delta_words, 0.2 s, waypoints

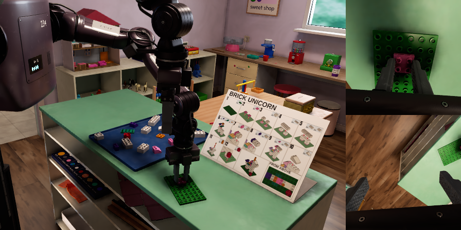R 2 266 628, 0 100 0, 4 0 100, 110. L 58 619 910, 0 100 0, 94 0 34, 24. Base. Camera 644, 2 38 92, 100 -5 0

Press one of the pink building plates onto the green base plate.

R right 3 down 1 tipaway 0 L down 5 tipaway 0 close 24 B500500500
